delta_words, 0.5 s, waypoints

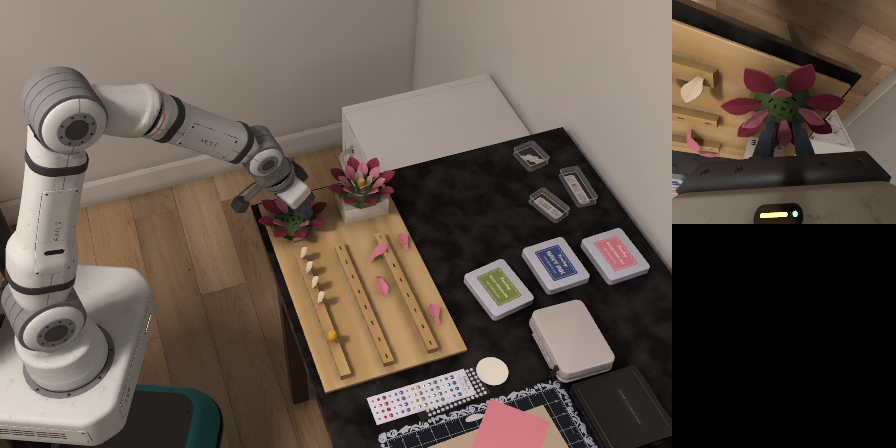R -88 1218 1072, 28 93 22, -67 3 74, 23. Base. Camera 1258, -1 76 65, 100 2 0

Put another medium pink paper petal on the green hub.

R right 5 up 20 near 8 tipnear 3 ccw 1 B500500500
